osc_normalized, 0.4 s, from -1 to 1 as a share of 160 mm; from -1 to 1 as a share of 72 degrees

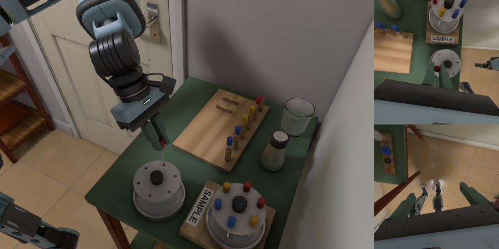R 359 -166 765, 0 0 -100, 0 -100 0, 110. L 461 161 1008, 36 -21 -91, -52 -85 -1, 13. Base. Camera 564 -220 1474, -8 68 -73, 99 10 -1

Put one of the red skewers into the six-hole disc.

[0.000, 0.000, 0.000, 0.000, 0.000, 0.000, -1.00, -0.001, 0.001, -0.267, 0.000, 0.000, 0.000, 1.00, 0.000, 0.000, 0.000]
